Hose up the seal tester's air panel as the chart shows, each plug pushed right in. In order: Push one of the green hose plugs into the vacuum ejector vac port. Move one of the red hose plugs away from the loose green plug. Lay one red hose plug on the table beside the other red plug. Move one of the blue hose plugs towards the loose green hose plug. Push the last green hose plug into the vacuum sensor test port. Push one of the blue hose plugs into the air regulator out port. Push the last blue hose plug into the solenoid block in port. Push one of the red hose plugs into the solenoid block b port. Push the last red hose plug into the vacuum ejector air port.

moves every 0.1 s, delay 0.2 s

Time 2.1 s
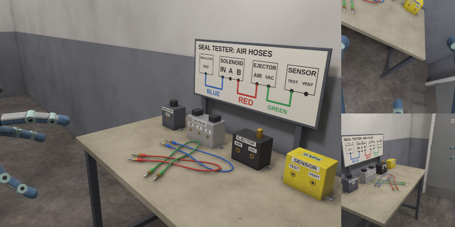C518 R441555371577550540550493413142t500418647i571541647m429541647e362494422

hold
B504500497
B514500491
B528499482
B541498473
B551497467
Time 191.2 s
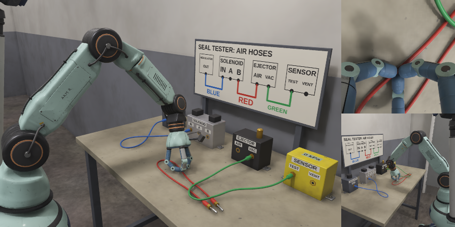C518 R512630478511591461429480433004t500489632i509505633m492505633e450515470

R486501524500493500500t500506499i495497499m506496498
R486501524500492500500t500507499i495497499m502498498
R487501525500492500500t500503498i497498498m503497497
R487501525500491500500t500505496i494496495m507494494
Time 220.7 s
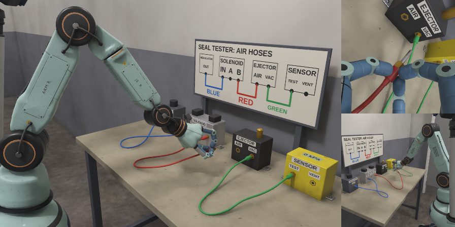C518 R539606476576560525556459428010t500483632i508505631m490507631e439502452

R515513510497486506500i500500501
R516513511497489505500t500506496i502501502m503492496
R517512512498493504500
R518510514500496502500t500507495i502501501
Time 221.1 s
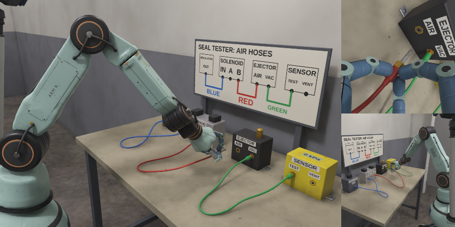C518 R546612480562569539575463446010t500483632i508505631m490507631e449508451

R518508514m503493496
R513505510
R508503507
hold
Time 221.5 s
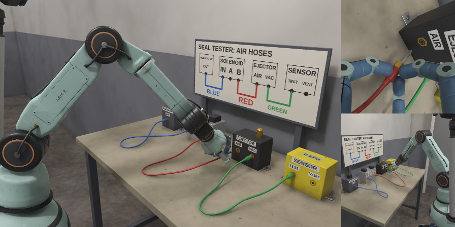C518 R554617486555572543582465454011t500483632i509506631m490507631e457514453

R501501501
hold
hold
R501499500500501500500
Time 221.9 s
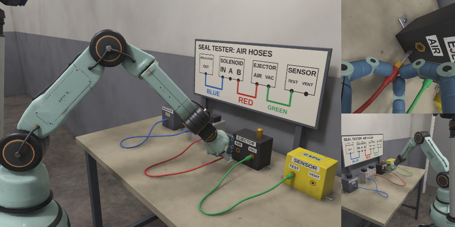C518 R557619489555572543582465454011t500483632i509506631m490508631e458516453

R503498501500503500500
R504498502500504500500
R505498503500505500500
R504498502500505500500
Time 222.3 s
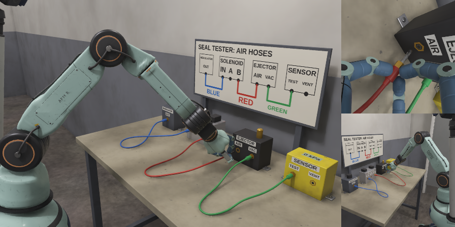C518 R557618489556572542581465452011t500483632i509506631m490508631e458516454

R503498501
R501499501500501499500
hold
R500500500
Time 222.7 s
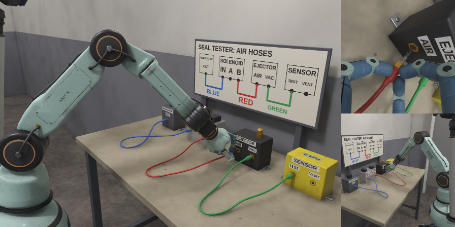C518 R559617490558572538578465447011t500483632i509506631m490508631e458516455

hold
hold
R500501500499500501500
hold
R501501501
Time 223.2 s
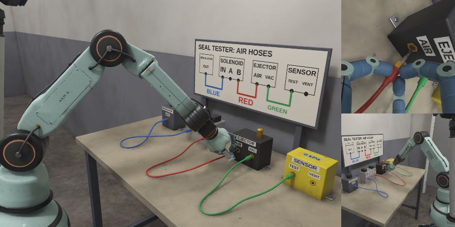C518 R559617490559571538577465447011t500483632i509506631m490508631e458516455

R502501501
R503500502
R504500503
R504500503
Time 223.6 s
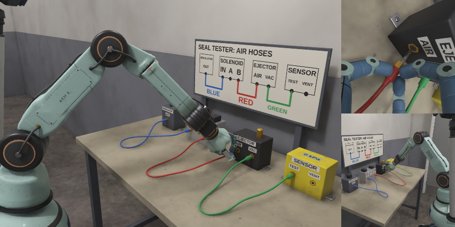C518 R560618490558572537578465447011t500483632i509506631m490508631e458517455

R503500502
R502500501
R502500501
R502500501
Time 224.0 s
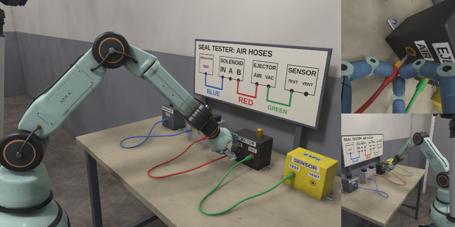C518 R561618491558572537577465447011t500483632i509506631m490508631e459518456

R502500502
R502500502
R503501502
R503501502501500499500
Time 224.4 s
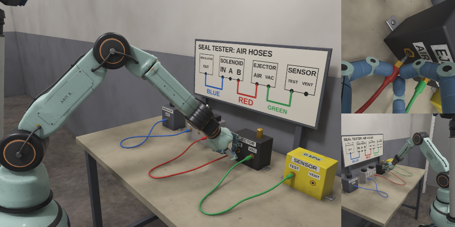C518 R562618492558572537578465447011t500483632i509506631m490508631e460518456

R503500503503500497500
R504500504505500494500i501500501m504492495
R505500504507500491500t500508494i499499500m506491494
R504500502505500492500
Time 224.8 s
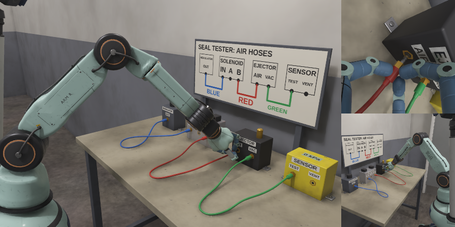C518 R563618492559570539577465447011t500483632i508506631m489508631e460519456

Rm506490494
hold
hold
Rt500505497m504495497
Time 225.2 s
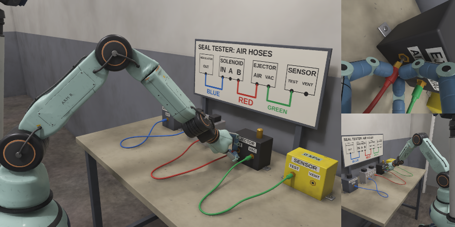C518 R564618493566562543573461444010t500483631i508505631m489507631e461519456

Rt500501499m501499499
Rt500498500i502501500m498501500
Rt500496500i504502500m497502500
Rm497502500
hold
Rt500501501i505503501m498501501
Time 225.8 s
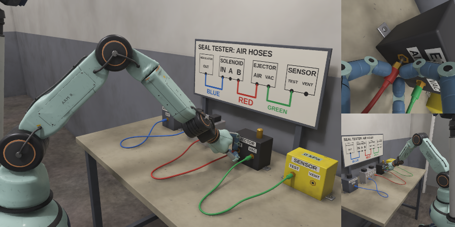C518 R564618494566562543573461444015t500481631i510506631m487509631e461520456

Rm498500501
R499500499501500500500i504502501m498500501
R497501498502498499500
R494502496502497497500
